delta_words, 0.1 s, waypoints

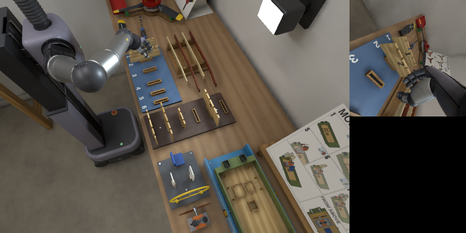R -161 726 737, 46 89 -6, -10 11 99, 21, tips 13 23 104, 18 56 105, 4 56 105, -10 57 102. Base. Camera 843, -3 88 47, 100 4 0

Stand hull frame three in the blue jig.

R right 50 down 3 near 103 tipaway 2 cw 24 open 1t500500500i500500500m500500500r500500500 B500501501
